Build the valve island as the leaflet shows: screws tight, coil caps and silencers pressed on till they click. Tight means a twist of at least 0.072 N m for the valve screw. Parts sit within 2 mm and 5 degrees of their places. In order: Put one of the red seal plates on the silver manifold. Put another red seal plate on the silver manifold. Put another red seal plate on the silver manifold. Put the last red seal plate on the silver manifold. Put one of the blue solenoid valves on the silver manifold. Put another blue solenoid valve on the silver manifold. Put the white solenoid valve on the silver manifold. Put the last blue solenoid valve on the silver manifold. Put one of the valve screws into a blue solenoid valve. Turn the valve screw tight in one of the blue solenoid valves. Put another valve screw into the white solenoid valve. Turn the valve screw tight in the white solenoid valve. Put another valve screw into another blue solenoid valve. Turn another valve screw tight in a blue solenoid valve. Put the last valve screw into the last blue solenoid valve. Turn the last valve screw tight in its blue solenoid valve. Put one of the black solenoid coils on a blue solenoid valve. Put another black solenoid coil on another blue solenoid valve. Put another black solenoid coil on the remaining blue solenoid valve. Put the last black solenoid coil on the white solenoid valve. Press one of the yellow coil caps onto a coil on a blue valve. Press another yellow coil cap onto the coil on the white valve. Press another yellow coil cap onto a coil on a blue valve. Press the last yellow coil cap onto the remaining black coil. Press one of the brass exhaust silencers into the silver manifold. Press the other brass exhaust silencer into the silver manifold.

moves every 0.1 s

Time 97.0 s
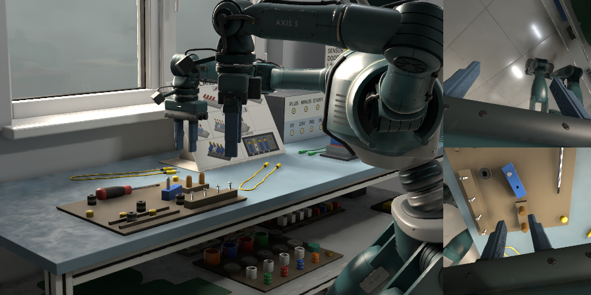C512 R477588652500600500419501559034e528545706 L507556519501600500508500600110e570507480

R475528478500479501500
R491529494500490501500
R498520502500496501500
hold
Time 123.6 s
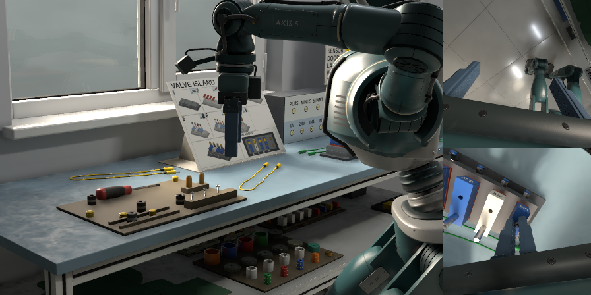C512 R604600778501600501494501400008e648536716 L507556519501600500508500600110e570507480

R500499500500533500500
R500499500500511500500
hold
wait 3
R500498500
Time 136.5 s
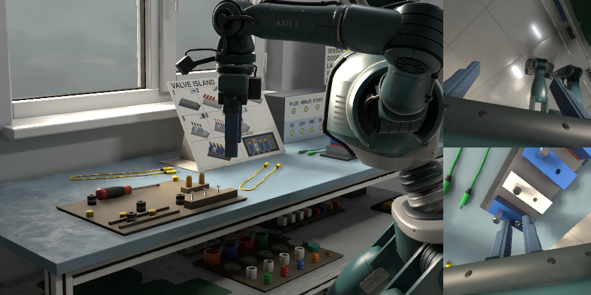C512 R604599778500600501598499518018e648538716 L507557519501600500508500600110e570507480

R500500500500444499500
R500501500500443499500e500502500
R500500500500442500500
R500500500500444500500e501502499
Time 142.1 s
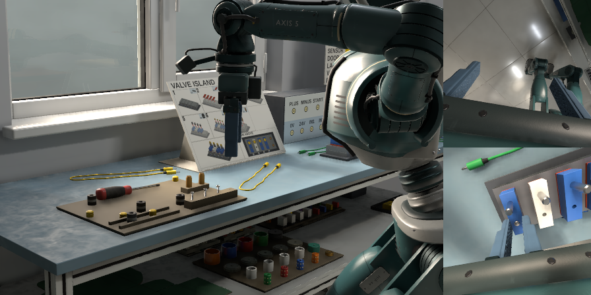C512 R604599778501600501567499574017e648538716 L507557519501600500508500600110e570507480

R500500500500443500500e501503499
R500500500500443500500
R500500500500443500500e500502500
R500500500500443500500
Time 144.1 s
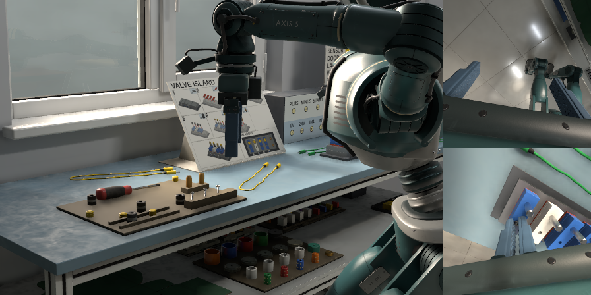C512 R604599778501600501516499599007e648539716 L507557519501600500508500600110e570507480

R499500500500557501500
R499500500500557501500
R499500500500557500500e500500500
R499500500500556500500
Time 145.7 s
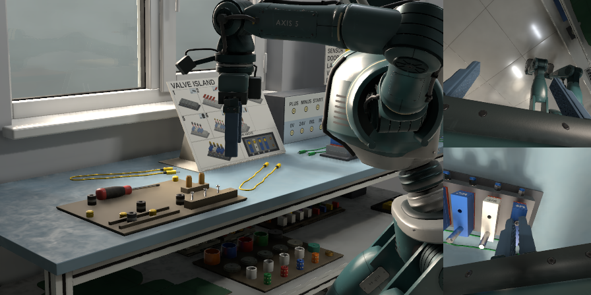C512 R604599778501600501466501406007e648536716 L507556519501600500508500600110e570507480

R500499500500502500500
hold
hold
R500500500500476500510
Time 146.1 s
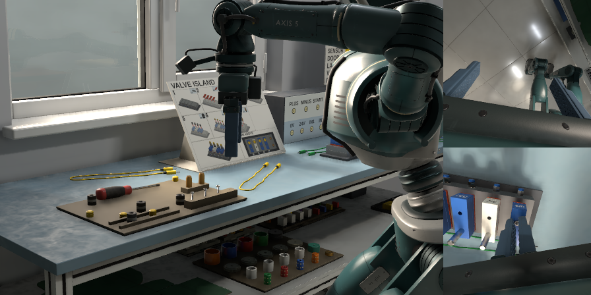C512 R604599778501600501464501407007e648537716 L507556519501600500508500600110e570507480

R500500500500453500500e500501500
R500500500500446500500
R500500500500445500500e501503499
R500500500500445500500
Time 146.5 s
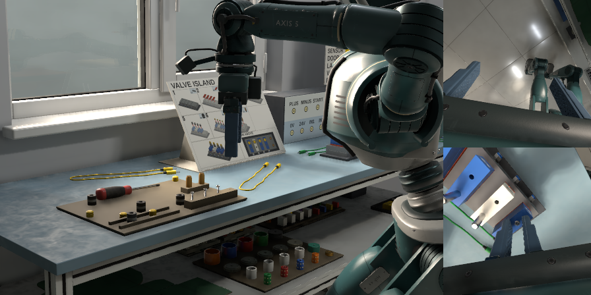C512 R604599778501600501530501405017e648537716 L507556519501600500508500600110e570507480

R500500500500446500500e500501500
R500500500500445499500
R500500500500446500500e501503499
R500501500500445500500
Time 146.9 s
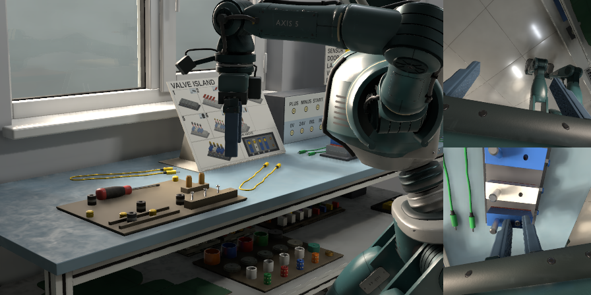C512 R604599778501600501591499458017e648538716 L507556519501600500508500600110e570507480

R500501500500445500500e501503499
R500500500500445500500
R500500500500446500500e500501500
R500500500500446500500
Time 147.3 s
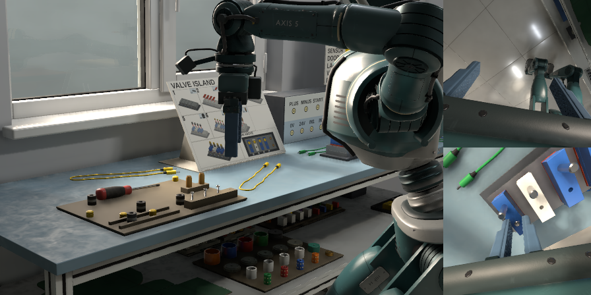C512 R604600778501600501587499549017e648538716 L507557519501600500508500600110e570507480

R500500500500446500500e501503499
R500500500500446500500
R500501500500445500500e500501500
R500500500500445500500
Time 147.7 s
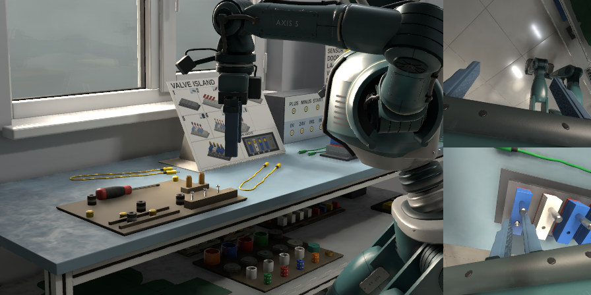C512 R604600778501600501521499598017e648539716 L507557519501600500508500600110e570507480

R500499500500446500500e501502499
R500500500500446500500
R500501500500446500500e501502499
R500500500500446500500
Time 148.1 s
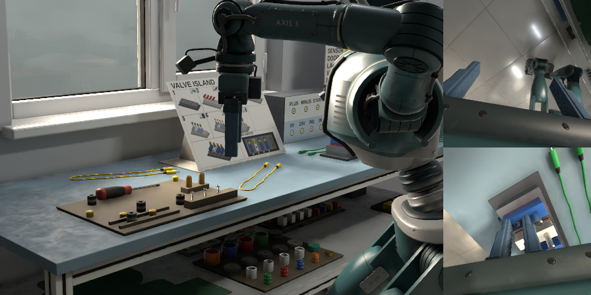C512 R604600778501600501451499587017e648539716 L507556519501600500508500600110e570507480

R500500500500446500500e500501500
R500500500500446500500
R500500500500453500483e500500500
R500500500500493500500
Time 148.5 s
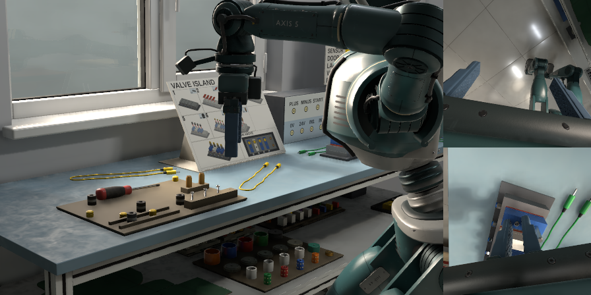C512 R604600778500600501403500523016e648539716 L507557519501600500508500600110e570507480

R500500500500536500500e500500500
R500500500500554500500e500501500
R500500500500557500500
R500500500500557500500e500499500
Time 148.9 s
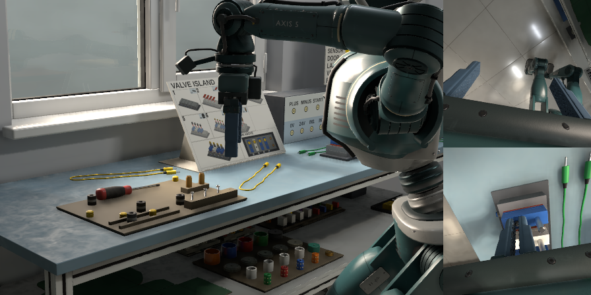C512 R604600778501600501426500567007e648539716 L507557519501600500508500600110e570507480

R500500500500558500500
R499500500500559500500e500501500
R499500500500558500500
R500500500500558500500e500500500
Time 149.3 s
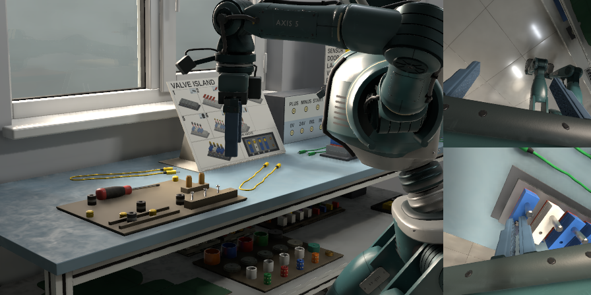C512 R604600778501600501518499598007e648539716 L507556519501600500508500600110e570507480

R500500500501557500500
R500500500501558500500e501500499
R500500500500558501500
R499500500500558501500e500499500
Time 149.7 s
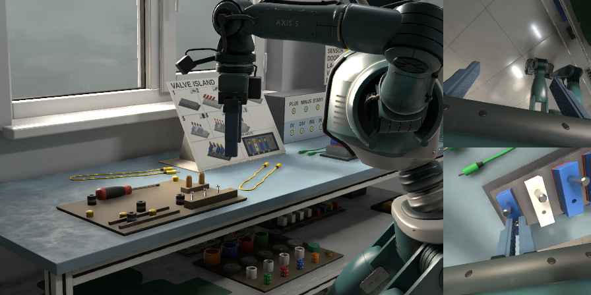C512 R604600778501600501587499549007e648538716 L507556519501600500508500600110e570507480

R500500500500558500500e500500500
R500500500500558500500
R500500500500558500500e500499500
R500500500500558500500
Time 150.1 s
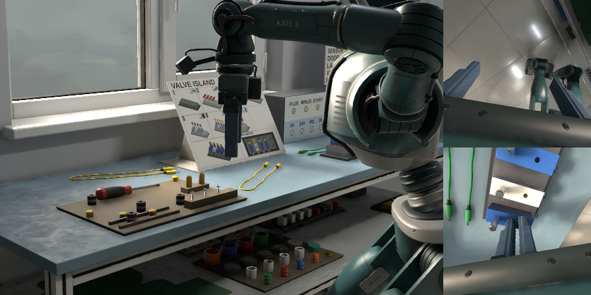C512 R604600778501600501593500463008e648538716 L507557519501600500508500600110e570507480

R500500500500555500500e500500500
R500500500500542500500
R500500500500495500500
hold
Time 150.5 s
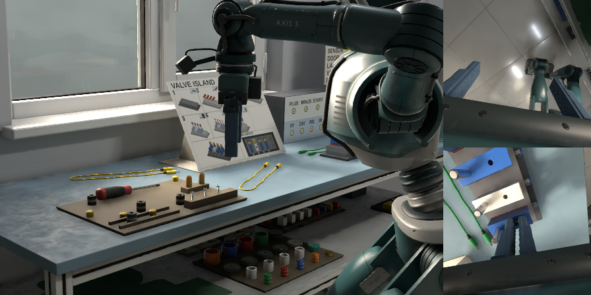C512 R604600778501600501568500427007e648537716 L507556519501600500508500600110e570507480

R500500500500493500500
hold
hold
R500500500500511500500
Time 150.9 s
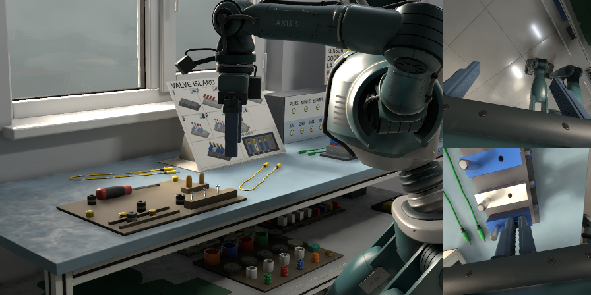C512 R604600778501600501571500429007e648537716 L507556519501600500508500600110e570507480

R500500500500523500500e500500500
R500500500500526500500
R500500500500524500500
R500500500500515500500
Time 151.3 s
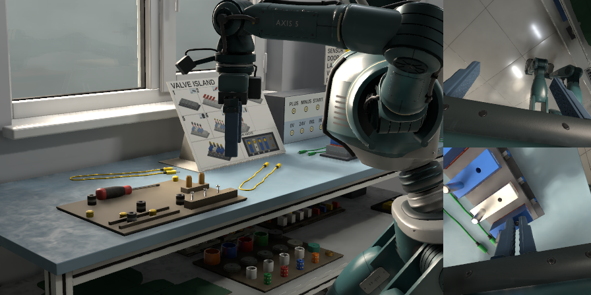C512 R604600778501600501542501409008e648536716 L507556519501600500508500600110e570507480

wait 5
R500501500
hold
hold
R500501500500478500510e501504499
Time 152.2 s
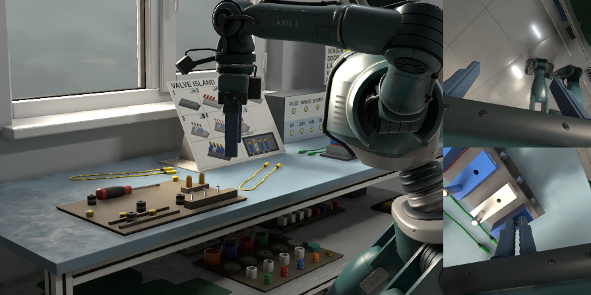C512 R604600778501600501544501410008e647536716 L507557519501600500508500600110e570507480

R500501501500457500500
R500501501500450500500e501504499
R500500500500449500500
R500500500500449500500
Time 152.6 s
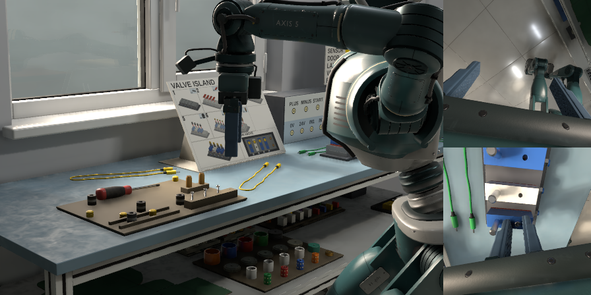C512 R604600778501600501594500466018e648538716 L507556519501600500508500600110e570507480

R500501500500449499500e500501500
R499501500500449499500
R500501500500449500500e501503499
R500501500500449500500
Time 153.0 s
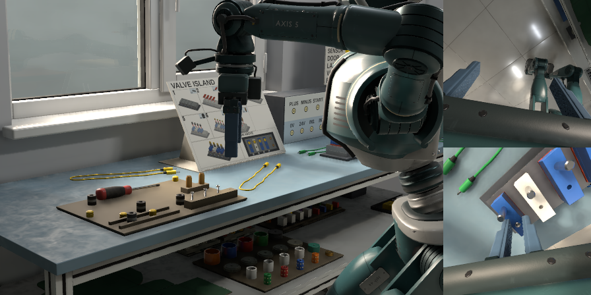C512 R604600778500600502591499542018e648538716 L507557519501600500508500600110e570507480

R501501500500449500500e500504501
R501501500499448499500
R501501500500457499482
R501501500500495500500e500501500
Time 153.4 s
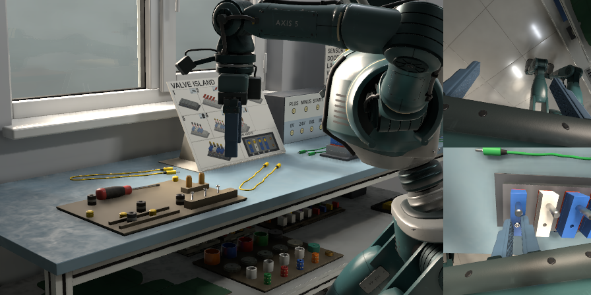C512 R604600778501600501547498588009e647538717 L506557519501600500508500600110e570506480

R501501500500535500500e500502500
R500501501500552500500
R500501501500554500500e500500500
R500501501501541500500
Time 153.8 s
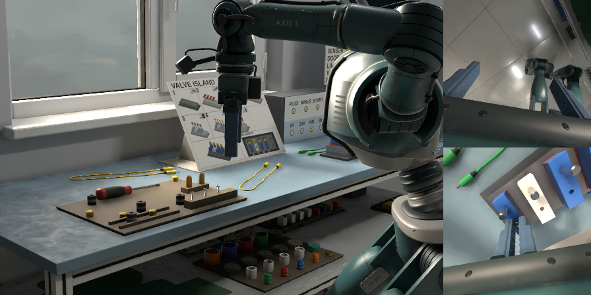C512 R604600778501600501594499535008e647539717 L506556519501600500508500600110e570507480

R500500500500495500500
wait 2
R500500500500500500500
hold
R500500500500501500500
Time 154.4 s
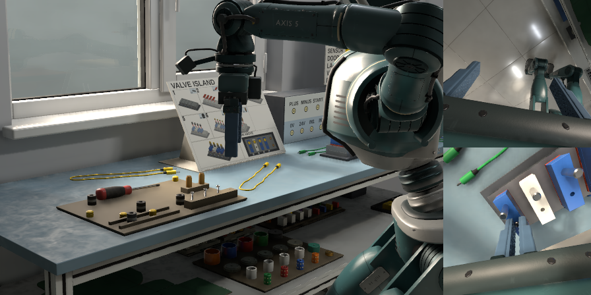C512 R604600778501600501589499546008e647538717 L507556519501600500508500600110e570507480

R500500500500509500500
R500500500500520500500
R500500500500525500500e500501500
R500500500500525500500
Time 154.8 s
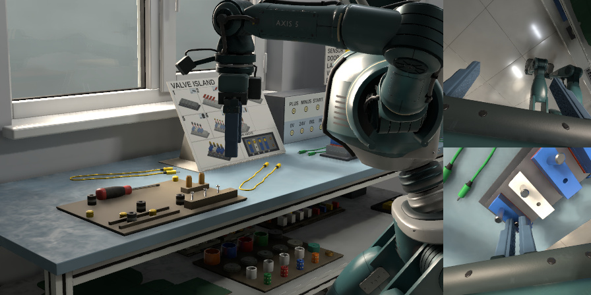C512 R604600778501600501598499518008e647538716 L507557519501600500508500600110e570507480

R500500500500517500500
R500500500500507500500
hold
hold
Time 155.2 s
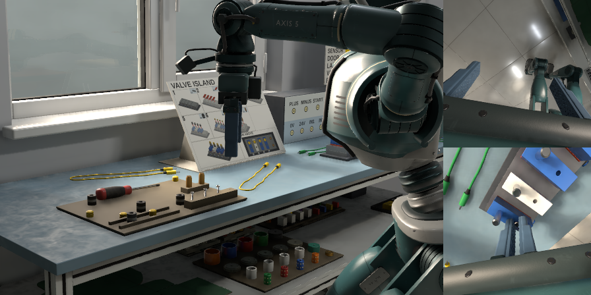C512 R604600778501600501600499507008e647538716 L507556519501600500508500600110e570507480

R499500500500500500511
hold
hold
hold
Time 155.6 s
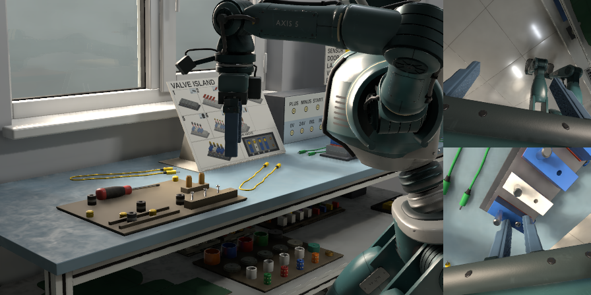C512 R604600778501600501600499507019e647538717 L507556519501600500508500600110e570507480

R500495500500499500500
R500480500500498500500
R493470492500495500500e502492497
R477471476500490500500e503494496
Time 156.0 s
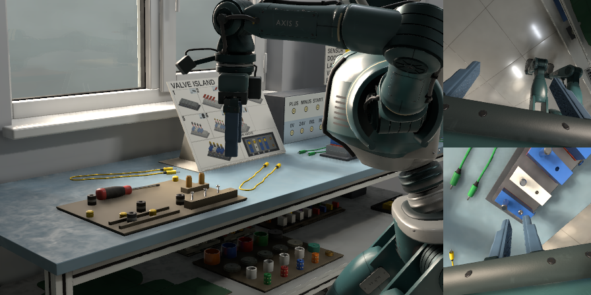C512 R601591775501600501599499513019e648535716 L507556519501600500508500600110e570507480

R463478463500487500500e502494497
R456488457499485500500e499497501
R453495454499485500500e496500505
R453499453499485500500e491502510
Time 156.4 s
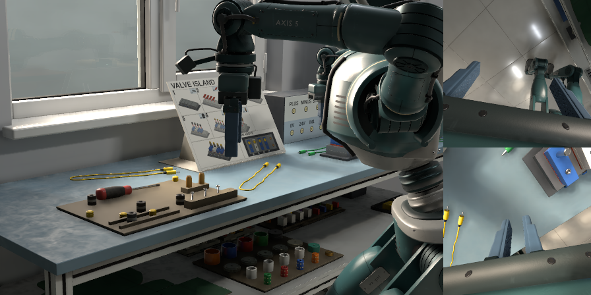C512 R585586758501600501595499533019e647534716 L507556519501600500508500600110e570507480

R453500453499485500500e486500514 L500500500
R452500453499485501500e479502519
R452500452499484501500e472504523
R453499453499485501500e467503525
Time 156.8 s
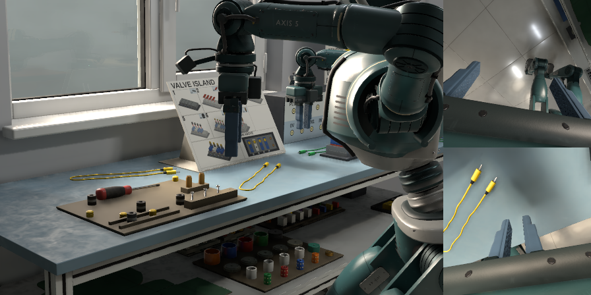C512 R562586734501600501582499557019e638534724 L507556519501600500508500600110e570507480

R453500452499485500500e458505528
R455500451500485500500
R456500449500484500500
R458500448499485500500
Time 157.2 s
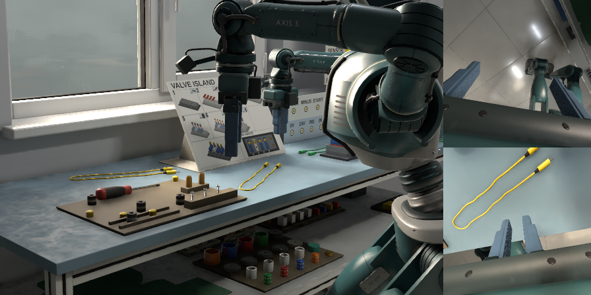C512 R543586712501600501567499574019e616537736 L507556519501600500508500600110e570507480

R459500448499485501503
R460500446499484501500
R463500445499485500500
R465500444500485500500e423512492
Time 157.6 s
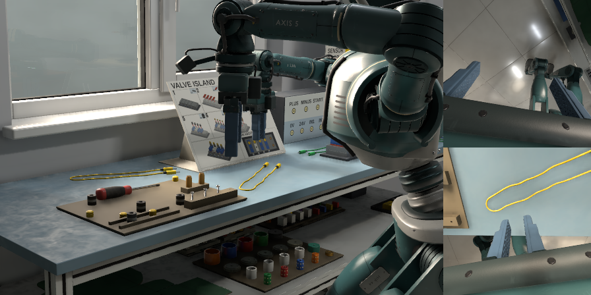C512 R526586687501600500548500588022e583543740 L507556519501600500508500600110e570507480

R465500443500485501500e425508483
R465500443500485501500
R467501443500485500500
R467502442499484500500
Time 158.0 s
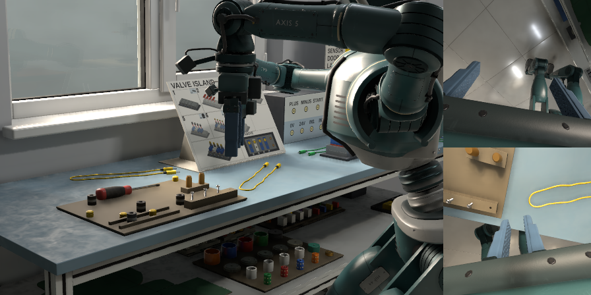C512 R511586662500600500526500597022e551546728 L506556519501600500508500600110e570507480

R468507444499484501500
R470518449500485501500
R476527460500488501500
R487532480499492501500
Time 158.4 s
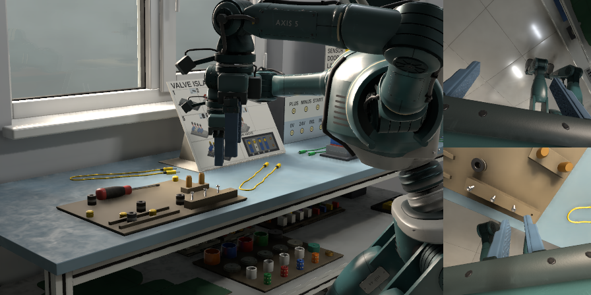C512 R501593642500600500507500600022e531550710 L506556519501600500508500600110e570507480

R497528496
R500516501
hold
R500500501
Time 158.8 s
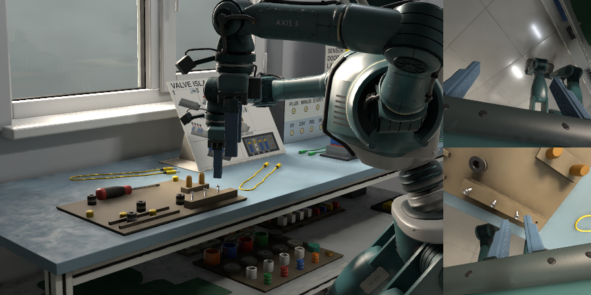C512 R500600641500600499505501600022e531554709 L507556519501600500508500600110e570507480

hold
hold
R500509500501499500500
R500517500e500504499
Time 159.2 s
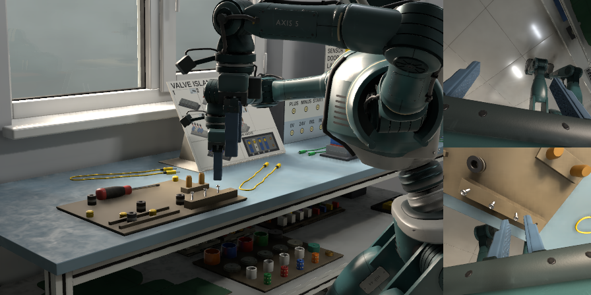C512 R500603641500600500504500600022e532555709 L507556519501600500508500600110e570507480

R500517500
R500512500
R501507500
hold
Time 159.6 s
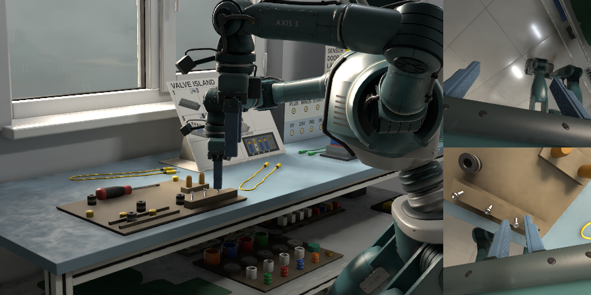C512 R500607641500600500504500600022e532556709 L507556519501600500508500600110e570507480

hold
R500500500500500500478
hold
hold
hold
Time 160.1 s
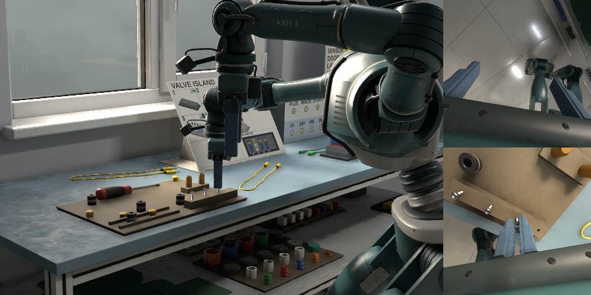C512 R500607641499600500504500600009e532556709 L507556519501600500508500600110e570507480

hold
hold
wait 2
R500484500
R500467499
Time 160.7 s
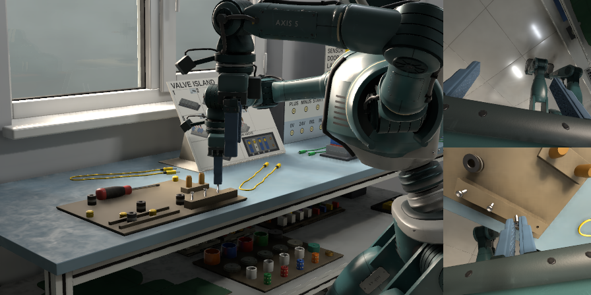C512 R500605641499600500504500600008e532555709 L506556519501600500508500600110e570507480

R500455499
R501450502
R507453512e505467510
R514462524e516469521 Le500500500
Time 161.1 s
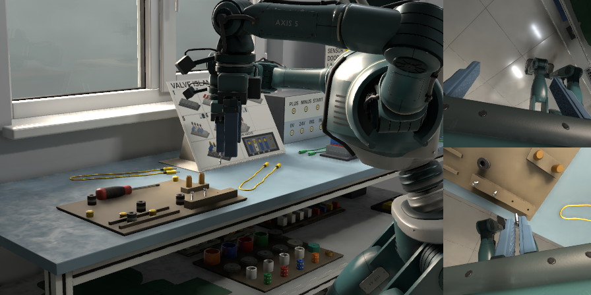C512 R501584643499600500504500600008e531544711 L506556519501600500508500600110e570507480

R521476536
R526488544
R528495547
R528499547
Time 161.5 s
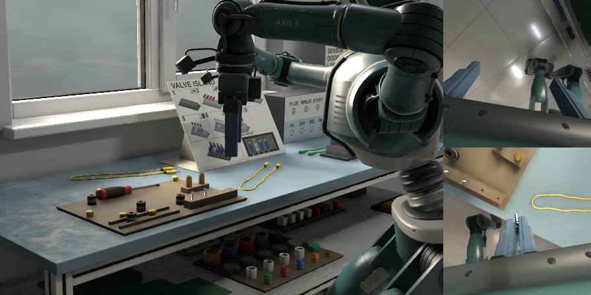C512 R513577664499600500504500600008e547540726 L507556519501600500508500600110e570507480

R527501548500500499500
R527500547
R528500547
R529501547500500500500
